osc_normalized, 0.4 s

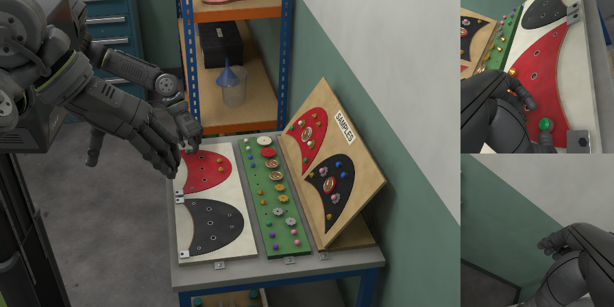R 364 -388 546, 0 0 -100, 100 0 0, 81, tips 13 -10 103, 18 89 104, 3 90 105, -11 90 102, -24 88 86. L 309 345 14, 0 0 -100, -69 73 0, 18, tips 15 -17 91, 14 -59 92, 5 -36 61, -8 -34 53, -18 -33 48. Base. Camera 517 -872 923, -5 80 -60, 100 5 -2

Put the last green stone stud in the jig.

[-0.003, 0.000, 0.001, 0.000, 0.000, 0.000, -1.00, 0.000, 0.000, 0.000, 0.000, 0.000, 0.000, 0.000, 0.000, 0.000, 0.000, 0.000, 0.000, 0.000, 0.000, 0.000, 0.234, -0.278, 0.136, 0.002, 0.001, 0.059, 0.53, 0.000, 0.000, 0.000, 0.000, 0.000, 0.000, 0.000, 0.000, 0.006, 0.000, 0.007, 0.007, -0.001, 0.000, 0.006, 0.000, 0.000, 0.000]
